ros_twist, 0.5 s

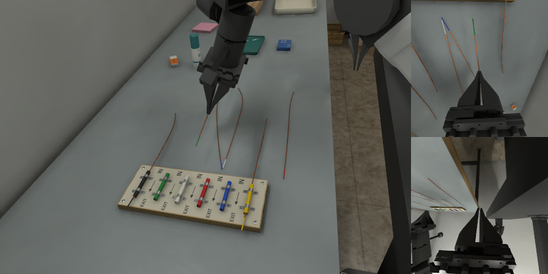R 224 -185 880, 4 74 -67, -100 8 3, 4. L 496 19 863, 32 -1 -95, 94 10 32, 1. Camera 290 521 1214, 32 -72 -61, -94 -33 -10

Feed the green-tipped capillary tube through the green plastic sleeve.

right_twist: {linear: {x: 0.000, y: 0.000, z: 0.000}, angular: {x: 0.00, y: 0.00, z: 0.00}}
right_gripper: {position: 0.004}
left_twist: {linear: {x: 0.090, y: 0.058, z: -0.025}, angular: {x: 0.09, y: -0.19, z: -0.02}}
left_gripper: {position: 0.000}
